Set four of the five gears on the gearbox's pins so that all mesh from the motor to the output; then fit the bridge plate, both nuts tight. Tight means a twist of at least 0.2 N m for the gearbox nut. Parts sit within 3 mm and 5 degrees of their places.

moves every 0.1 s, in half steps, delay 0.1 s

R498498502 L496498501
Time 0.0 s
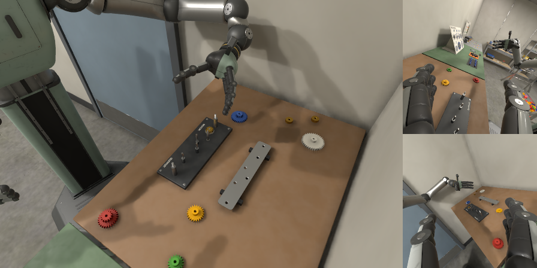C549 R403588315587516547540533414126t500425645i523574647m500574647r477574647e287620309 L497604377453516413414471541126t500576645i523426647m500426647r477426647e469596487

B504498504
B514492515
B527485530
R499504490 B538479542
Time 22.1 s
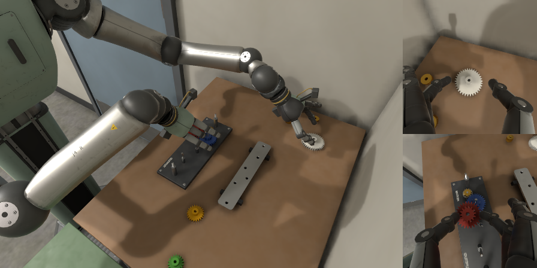C549 R487646380538582542574501432036t500472644i523578645m500525646r477577645e411604298 L580652385569568475465500406071t500545645i523399631m500457646r477397629e467616446

R496506499
R496508499
R498516498
R498522498
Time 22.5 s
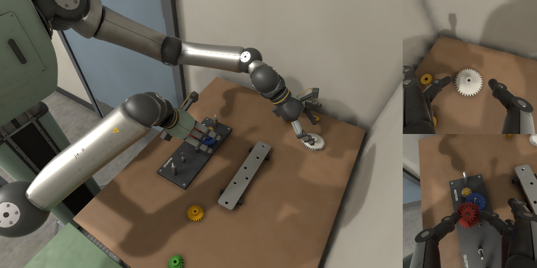C549 R487648380538582542573501432036t500472644i523578645m500525646r477577645e410605298 L580652385569568475465500406071t500545645i523399631m500457646r477397629e467616446

R496526499
R496524499
R498518500
R498514500r500501500
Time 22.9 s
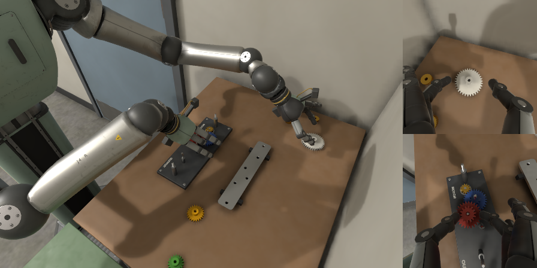C549 R487653380538583542573501432036t500472644i523578645m500525646r477577645e409607298 L580652385569568475465500406071t500545645i523399631m500457646r477397629e467616446

R496510499
R496506499
R496502499
hold
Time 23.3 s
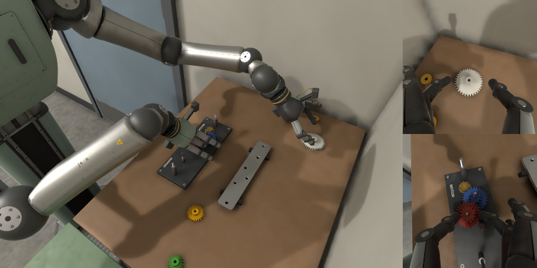C549 R487656380538583542573501432036t500472644i523578645m500525646r477578645e408609298 L580652385569568475465500406071t500545645i523399631m500457646r477397629e467616446

hold
R498500500m500494498
Rt500502499i500507497m500497499r500506497
Rt500498500i500514492m500503500r500514492
Rt500495501i500519489m500507501r500523485
Rt500494501i500514491
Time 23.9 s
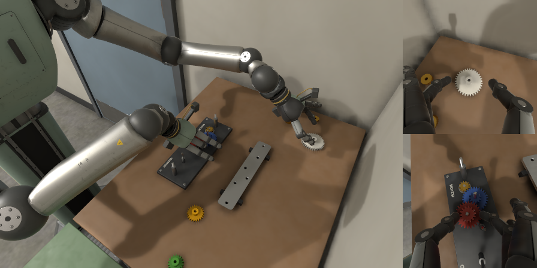C549 R487656380538582542573501432036t500472644i523583643m500525646r477583643e408609298 L580652385569568475465500406071t500545645i523399631m500457646r477397629e467616446

Rt500494501i500512491m500507501
Rt500495500i500508493m500503500r500506495
Rt500496500i500506495m500501500
hold
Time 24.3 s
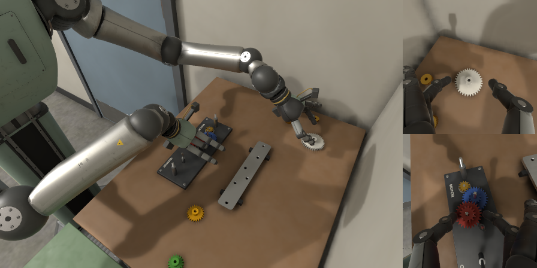C549 R487657380538583542573501432049t500466645i523599632m500533647r477601630e408609298 L580652385569568475465500406071t500545645i523399631m500457646r477397629e467616446

Rt500499500
Rt500501500
Rt500502500
R496494497
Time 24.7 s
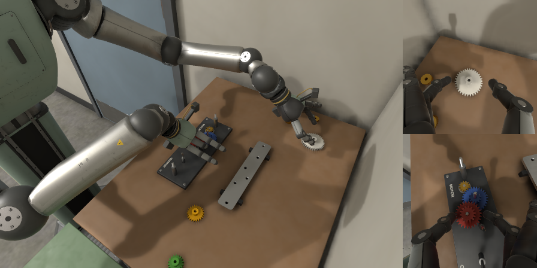C549 R487657380538583542573501432051t500464645i523603629m500533647r477603629e408609298 L580652385569568475465500406071t500545645i523399631m500457646r477397629e467616446

R494476483502504500500
R493458463502508498500
R494458434503512496500e483492449
R491468414505516495500e469500435
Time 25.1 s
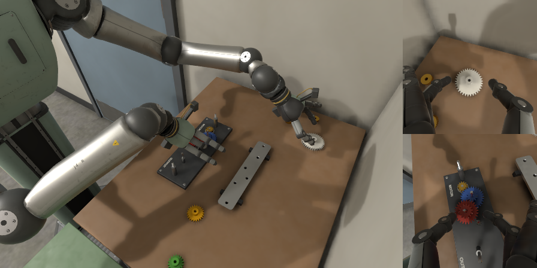C549 R487652376539582542571502430049t500466645i523603629m500533647r477603629e407608295 L581652385569568475465500406071t500545645i523399631m500457646r477397629e467616446

R490482405505518493500
R490492402505520493500
R490496403505522493500
R490500402505522493500
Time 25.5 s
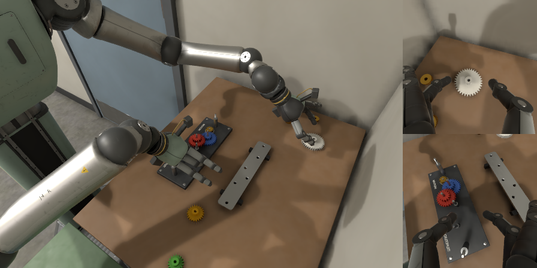C549 R485648356549578538561501421049t500466645i523603629m500533647r477603629e398611281 L580652385569568475465500406071t500545645i523399631m500457646r477397629e467616446

R488506401503520492500
R490508403503520492500e439512450
R491512408503518494500e442508457
R492516418503514494500e446508466
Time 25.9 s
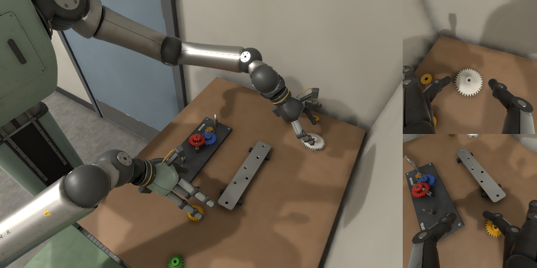C549 R484649335558575532548500412049t500466645i523603629m500533647r477603629e384614269 L580652385569568475465500406071t500545645i523399631m500457646r477397629e467616447

R493518436501510494500
R495520455501508496500
R496512475
R496504489
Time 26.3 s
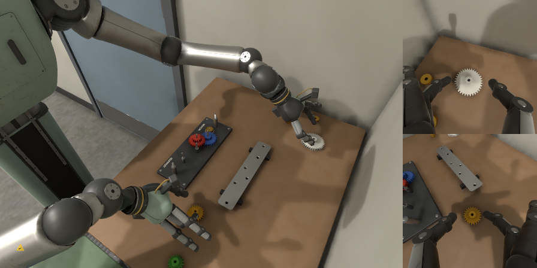C549 R483653320563572528540500408049t500466645i523603629m500533647r477603629e374616263 L580652385569568475465500406071t500545645i523399631m500457646r477397629e467616447

hold
R498498500
hold
hold
R504522503t500501500m500499500
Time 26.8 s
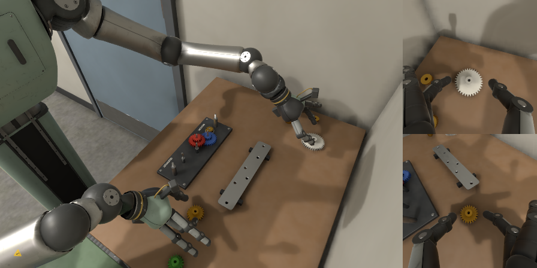C549 R483654319564572528540500408049t500466645i523603629m500533647r477603629e373616263 L580652385569568475465500406071t500545645i523399631m500457646r477397629e467616447

R509544507t500504499i500499501m500495499r500499501
R509546507t500501500i500500501m500499500r500499500
R504534503r500499500
R498518500r500500499
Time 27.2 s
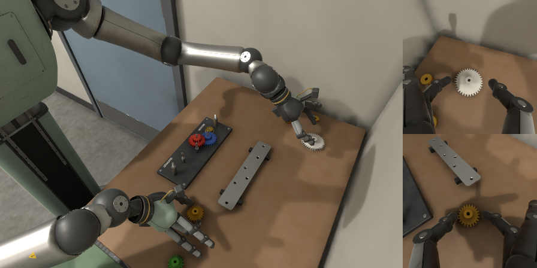C549 R485662320563572528540500408045t500468645i523603629m500530646r477602630e373619265 L580652385569568475465500406071t500545645i523399631m500457646r477397629e467616447

hold
R498498500i500501499r500502499
Rr500501500
Rt500502500m500498500
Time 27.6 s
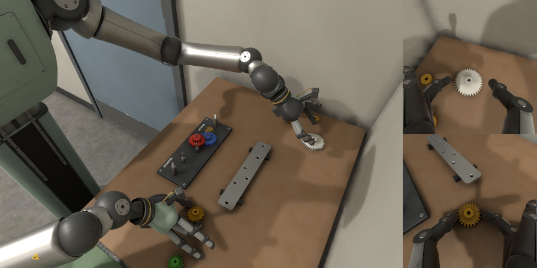C549 R485663320564572528540500408047t500467645i523601630m500531646r477603628e372620266 L580652385569568475465500406071t500545645i523399631m500457646r477397629e467616447

Rt500505500m500495500
Rt500509500m500492500
Rt500511500m500489500
Rt500502499i500501499m500496499r500499501
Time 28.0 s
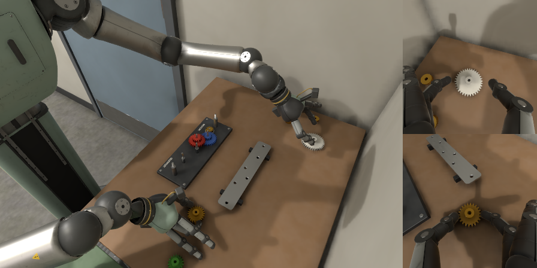C549 R485663320564572528540500408040t500471645i523601630m500528647r477603629e372620266 L580652385569568475465500406071t500545645i523399631m500457646r477397629e467616447

Rt500503498i500499501m500492497r500496503
Rt500503498i500498502m500493497r500495504
Rt500507498i500497502m500491498r500495505
Rt500508499i500497502m500490498r500495504
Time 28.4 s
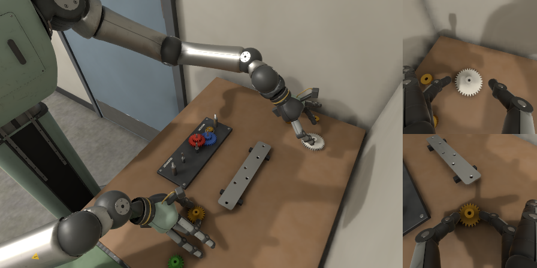C549 R485663320564572528540500408034t500473644i523600632m500524645r477599632e372620266 L580652385569568475465500406071t500545645i523399631m500457646r477397629e467616446

Rt500508499i500497502m500489498r500494505
R496502501t500506499i500494504m500489497r500494504
R496500501t500507499i500493505m500488497r500494504
R496498501t500508498m500487496r500494504
R497482510i500494504m500486496r500493504
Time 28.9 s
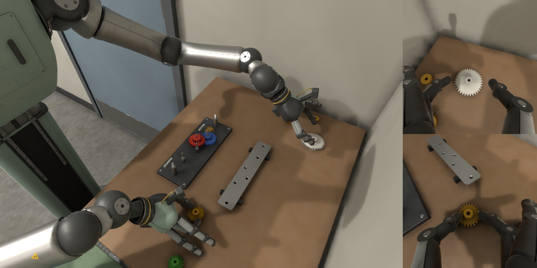C549 R485663320564572527539500408028t500476644i523593636m500522646r477595635e372620266 L580652385569568475465500406071t500545645i523399631m500457646r477397629e467616446

R497462522500496500500t500510497i500494504m500485495r500493504
R501446547500484502500i500494504m500484494r500493504e544472504
R502438571497474504500t500506498i500493504m500490497r500495503
R503442589497464504500m500491497r500495503
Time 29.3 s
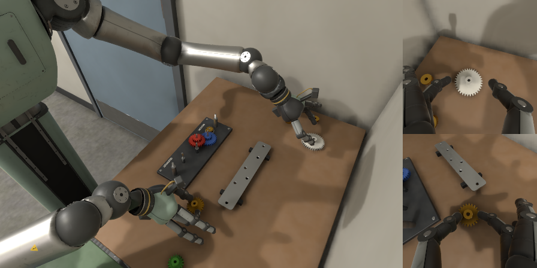C549 R485656325562572530544500410028t500476644i523587641m500522646r477588640e377617266 L580652385569568475465500406071t500545645i523399631m500457646r477397629e467616447

R503452600497458506500t500505499i500496502m500492498r500495503
R503462602497456506500t500506498i500496502m500490497r500494503
R503468604497456504500m500491497r500494503
R503478602497462504500t500505499i500497501m500492498
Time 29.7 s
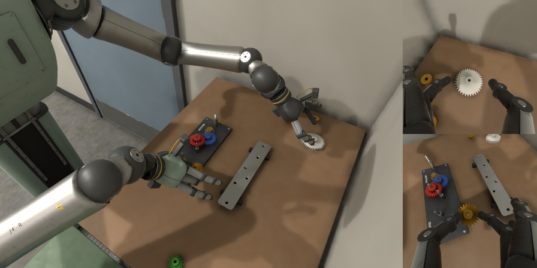C549 R487646347548575545568500427028t500476644i523581644m500522646r477582643e393610274 L581652385569568475465500406071t500545645i523399631m500457646r477397629e467616447

R502486595498468502500
R501500575498476502500i500498500
R501510549498484502500
R498510524
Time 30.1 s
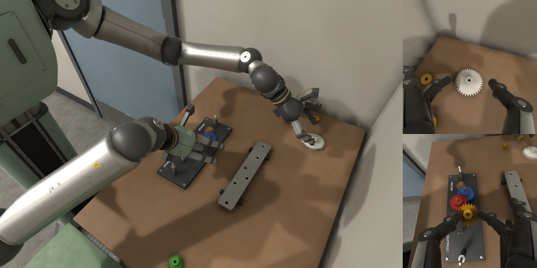C549 R487643367534577554584500446028t500475645i523578645m500521646r477578645e405604286 L580652385569568475465500406071t500545645i523399631m500457646r477397629e467616447

R497504510500498498500
hold
hold
hold
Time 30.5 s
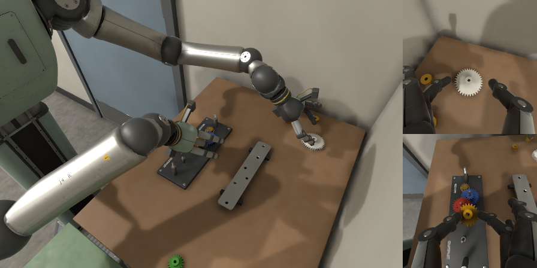C549 R487645370533577555586500449028t500475645i523577645m500521646r477578645e407604288 L580652385569568475465500406071t500545645i523399631m500457646r477397629e467616447

R500502502495500505500
R499506504492500511500
R499504504493500507500t500506498m500491497
R498504500t500505498m500492497
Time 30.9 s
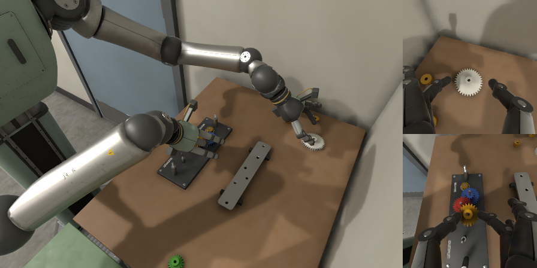C549 R488646371529580553586502449028t500475645i523577645m500521646r477578645e409602291 L580652385569568475465500406071t500545645i523399631m500457646r477397629e467616447

R496506497e502494498
R496510497
R496512497
R496514499
